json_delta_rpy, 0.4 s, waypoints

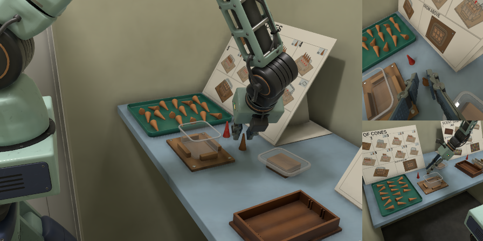R 538 94 49, 16 64 -75, 97 -26 -1, 22. Camera 128 -667 476, 28 86 -42, 95 -31 0

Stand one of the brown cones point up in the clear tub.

{"arm": {"position": {"x": 1.9, "y": 3.6, "z": 6.2}, "rotation": {"roll": -27.6, "pitch": 6.7, "yaw": -1.7}}}
